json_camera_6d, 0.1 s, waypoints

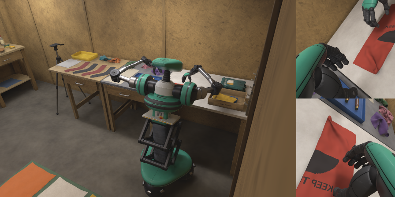R 402 -168 2279, 3 84 53, -78 -31 54, 58, tips 15 10 124, 21 83 125, 4 83 125, -12 83 122, -27 86 110. L 102 -267 2255, 20 78 59, -84 44 -30, 51, tips 15 -14 125, 21 -80 125, 4 -80 125, -12 -81 121, -28 -83 109. Base. Camera 1164, -5 -85 -53
{"right": {"position": [0.402, -0.168, 2.279], "rotation": [-0.625, 0.436, -0.647, -0.780, -0.312, 0.543], "gripper": 0.058, "thumb": [0.015, 0.010, 0.124], "index": [0.021, 0.083, 0.125], "middle": [0.004, 0.083, 0.125], "ring": [-0.012, 0.083, 0.122], "little": [-0.027, 0.086, 0.110]}, "left": {"position": [0.102, -0.267, 2.255], "rotation": [0.499, 0.442, -0.746, -0.844, 0.444, -0.301], "gripper": 0.051, "thumb": [0.015, -0.014, 0.125], "index": [0.021, -0.080, 0.125], "middle": [0.004, -0.080, 0.125], "ring": [-0.012, -0.081, 0.121], "little": [-0.028, -0.083, 0.109]}, "base": [0.000, 0.000, 0.000]}

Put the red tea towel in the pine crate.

{"right": {"position": [0.388, -0.164, 2.299], "rotation": [-0.497, 0.476, -0.726, -0.867, -0.228, 0.444], "gripper": 0.058, "thumb": [0.015, 0.010, 0.124], "index": [0.021, 0.083, 0.125], "middle": [0.004, 0.083, 0.125], "ring": [-0.013, 0.084, 0.122], "little": [-0.027, 0.086, 0.110]}, "left": {"position": [0.097, -0.275, 2.251], "rotation": [0.458, 0.453, -0.765, -0.866, 0.424, -0.267], "gripper": 0.051, "thumb": [0.015, -0.014, 0.125], "index": [0.021, -0.080, 0.125], "middle": [0.004, -0.080, 0.125], "ring": [-0.012, -0.081, 0.121], "little": [-0.028, -0.083, 0.109]}, "base": [0.000, 0.000, 0.000]}
